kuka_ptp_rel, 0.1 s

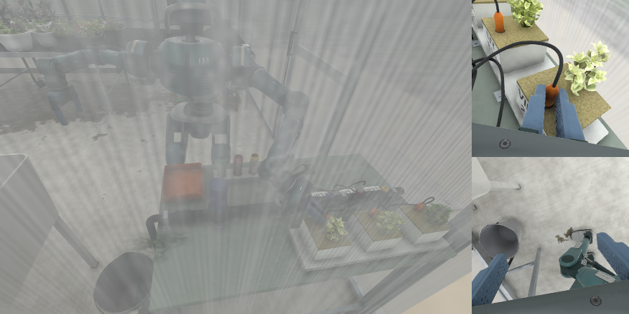R joints 97 129 -92 126 -91 96 -93, 168 -520 129, 0 0 -100, -100 0 0, 110. L joints 81 40 -98 68 -154 81 103, 650 454 110, 44 76 -48, 87 -50 0, 13. Torso joints 354. Base. Camera 1039 164 644, -77 4 -63, 1 100 6

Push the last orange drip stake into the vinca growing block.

R: PTP_REL {A1 -0.01, A2 -0.05, A3 0.02, A4 0.02, A5 0.00, A6 0.02, A7 0.07}
L: PTP_REL {A1 -0.19, A2 -0.10, A3 -0.02, A4 -0.25, A5 -0.06, A6 -0.20, A7 0.10}
L: GRIP(0.3)
